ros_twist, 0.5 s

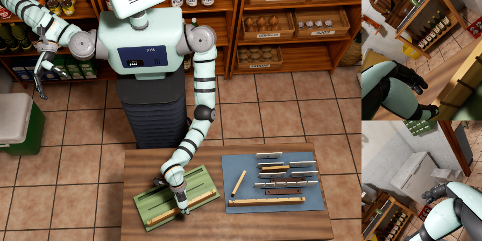R 321 -252 617, 77 60 -23, 49 -78 -38, 81, tips 13 -10 103, 18 89 104, 3 90 105. L 599 126 113, -4 7 -100, -95 -30 1, 30, tips 13 -18 104, 18 -61 105, 4 -60 105. Base. Camera 910 164 1487, -45 -2 -89, 4 100 -4

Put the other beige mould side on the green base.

right_twist: {linear: {x: 0.000, y: 0.002, z: 0.001}, angular: {x: 0.00, y: 0.00, z: 0.00}}
right_gripper: {position: 0.081}
right_thumb: {thumb_x: 0.000, thumb_y: 0.000, thumb_z: 0.000}
right_index: {index_x: 0.000, index_y: 0.000, index_z: 0.000}
right_middle: {middle_x: 0.000, middle_y: 0.000, middle_z: 0.000}
left_twist: {linear: {x: -0.005, y: 0.207, z: 0.038}, angular: {x: 0.26, y: 0.06, z: -0.19}}
left_gripper: {position: 0.030}
left_thumb: {thumb_x: 0.000, thumb_y: 0.000, thumb_z: 0.000}
left_index: {index_x: 0.000, index_y: 0.000, index_z: 0.000}
left_middle: {middle_x: 0.000, middle_y: 0.000, middle_z: 0.000}
cmd_vel: {linear: {x: 0.000, y: 0.000}, angular: {z: 0.000}}
